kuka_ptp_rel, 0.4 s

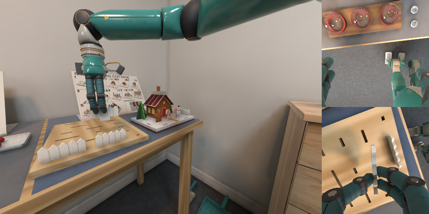R joints 125 50 -85 86 -75 89 75, 543 -81 109, -7 -2 -100, -97 22 7, 0, tips 0 -9 144, 12 7 146, -12 7 146. L joints 128 104 -59 120 -55 112 -35, 355 323 296, 0 0 -100, 0 -100 0, 126, tips 0 75 145, 12 -74 147, -12 -74 147. Torso joints 354. Base. Head -34 10. Camera 168 -52 171, 81 -55 -18, -56 -83 0

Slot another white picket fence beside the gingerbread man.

R: PTP_REL {A1 0.63, A2 6.18, A3 -2.06, A4 1.39, A5 2.38, A6 -1.53, A7 10.40}
R: GRIP(0.6)
L: PTP_REL {A1 0.21, A2 -0.09, A3 0.15, A4 -0.17, A5 0.11, A6 0.26, A7 0.09}
SET_torso({t1 -1.4})
